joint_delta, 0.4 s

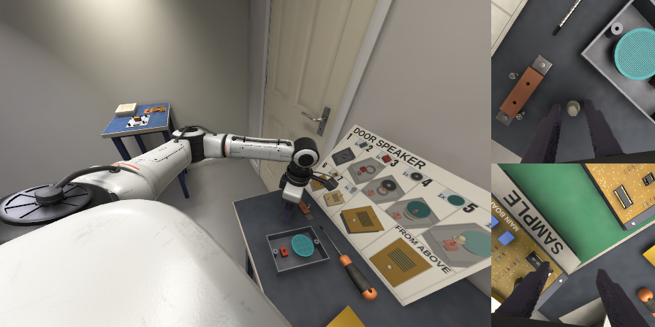R joints 98 77 -95 132 85 -79 35, 390 -282 129, 24 9 -97, -34 94 0, 71. L joints 69 44 -76 99 75 -92 -16, 467 212 23, 0 0 -100, -93 -36 0, 35. Torso joints 378. Base. Camera 128 63 517, 53 58 -62, 73 -68 0

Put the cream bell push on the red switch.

L503500502502503496499474 B500500500
